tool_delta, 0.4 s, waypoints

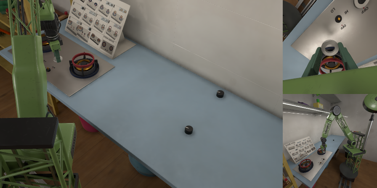R -475 1100 1418, 0 100 0, -41 0 91, 48. Base. Camera 2077, 0 70 72, 100 0 0

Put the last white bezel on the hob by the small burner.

R500500500500500500491 B514516540
